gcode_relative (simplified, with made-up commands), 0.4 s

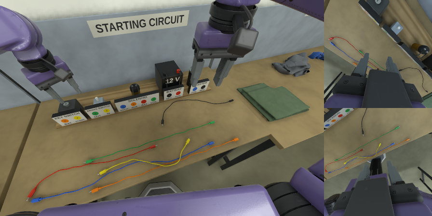R 359 -143 1285, 0 0 -100, -4 -100 0, 52. L 454 300 1176, 7 7 -100, 70 -72 0, 52. Base. Head -5 53. Camera 124 -7 1488, 60 -5 -80, -9 -100 0

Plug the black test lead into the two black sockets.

T1 G91 G1 X24.5 Y-37.6 Z-30.6 A0.1 B-0.5 C-7.0 S24.1
T2 G91 G1 X3.6 Y-37.7 Z-19.3 A0.0 B0.1 C-22.8 S24.1
